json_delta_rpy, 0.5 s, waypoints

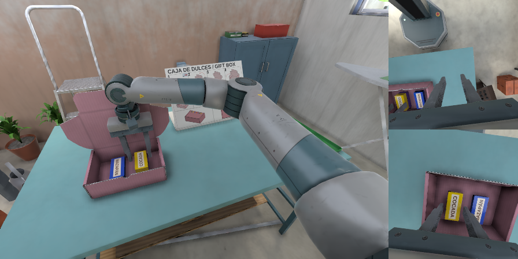R 609 6 863, 0 0 -100, 5 100 0, 58. L 470 303 977, 0 0 -100, 0 100 0, 44. Base. Head -21 37. Camera 134 -30 1312, 74 -28 -61, -35 -94 0

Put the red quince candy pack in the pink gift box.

{"right": {"position": {"x": -24.8, "y": -99.9, "z": 54.3}, "rotation": {"roll": -0.2, "pitch": -0.3, "yaw": 0.0}, "grip": 0.59}, "left": {"position": {"x": -0.3, "y": -0.1, "z": 0.3}}, "base": {"forward": 0.0, "left": 0.1, "turn_left": 0.0}}
